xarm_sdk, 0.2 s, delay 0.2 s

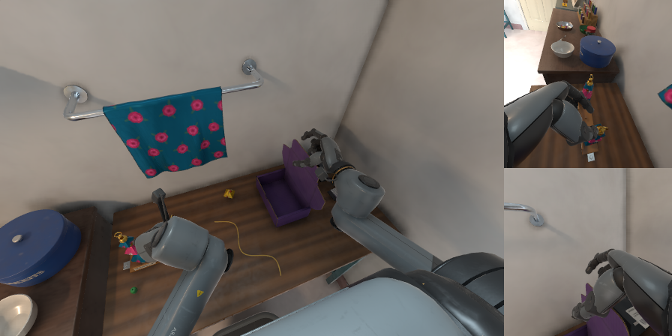R 486 -314 1077, 73 33 -60, 64 -63 43, 44, tips 17 3 124, 27 84 120, 6 44 75, -13 41 67. L 418 114 992, 67 -18 -72, 11 -94 33, 14, tips 16 -25 123, 25 -67 125, 6 -44 75, -13 -41 66. Base. Camera 123 -26 1493, 62 -22 -75, -33 -94 0
right.set_servo_cartesian([485.8, -314.5, 1076.5, 144.0, -42.2, 71.4])
right.set_gripper_position(388)
right.move_thumb(17.1, 3.5, 124.5)
right.move_index(27.1, 83.8, 119.6)
right.move_middle(5.6, 43.7, 74.9)
right.move_ring(-13.1, 40.6, 66.7)
left.set_servo_cartesian([418.1, 113.7, 991.7, 155.1, -37.5, 22.2])
left.set_gripper_position(123)
left.move_thumb(16.4, -25.0, 123.4)
left.move_index(25.3, -66.7, 125.2)
left.move_middle(5.6, -43.9, 74.9)
left.move_ring(-13.1, -40.6, 66.3)
base.move(0.0, 0.0, 0.0)

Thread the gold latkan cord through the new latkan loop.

right.set_servo_cartesian([488.8, -245.6, 1013.3, 153.5, -31.2, 72.6])
right.set_gripper_position(212)
right.move_thumb(17.3, 16.6, 107.6)
right.move_index(25.7, 67.2, 109.1)
right.move_middle(5.6, 43.8, 74.4)
right.move_ring(-13.2, 40.8, 66.2)
left.set_servo_cartesian([419.6, 121.5, 990.2, 164.7, -46.3, 3.6])
left.set_gripper_position(124)
left.move_thumb(16.4, -25.1, 123.4)
left.move_index(25.3, -66.6, 125.2)
left.move_middle(5.6, -43.9, 75.0)
left.move_ring(-13.3, -40.6, 65.9)
base.move(0.1, 0.0, 0.0)
